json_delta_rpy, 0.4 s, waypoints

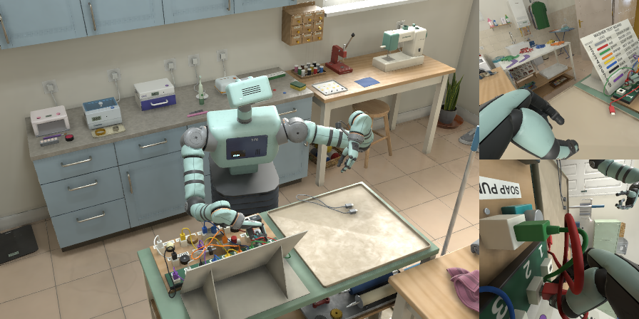R 616 -25 65, 60 32 -74, -30 94 16, 2, tips 6 31 103, 13 53 107, 5 38 53. L 428 334 243, 0 -51 -86, -100 0 0, 16, tips 13 -19 105, 12 -59 105, 5 -36 62. Base. Camera 1916 -290 1320, -83 12 -55, 16 99 -2

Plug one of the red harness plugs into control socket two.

{"right": {"position": {"x": 1.8, "y": 0.2, "z": 1.2}, "rotation": {"roll": -3.5, "pitch": 3.1, "yaw": -0.6}, "grip": 0.21, "thumb": {"thumb_x": 8.2, "thumb_y": -13.1, "thumb_z": 1.7}, "index": {"index_x": 0.1, "index_y": 6.5, "index_z": -2.5}, "middle": {"middle_x": 0.0, "middle_y": -1.1, "middle_z": 9.0}}, "left": {"position": {"x": 1.8, "y": -0.6, "z": -0.3}, "rotation": {"roll": 0.0, "pitch": 0.1, "yaw": 0.0}, "thumb": {"thumb_x": 0.1, "thumb_y": 0.2, "thumb_z": 0.0}, "index": {"index_x": -0.1, "index_y": 0.3, "index_z": 0.2}, "middle": {"middle_x": -0.2, "middle_y": -0.3, "middle_z": 0.1}}, "base": {"forward": -0.1, "left": -0.3, "turn_left": 0.0}}
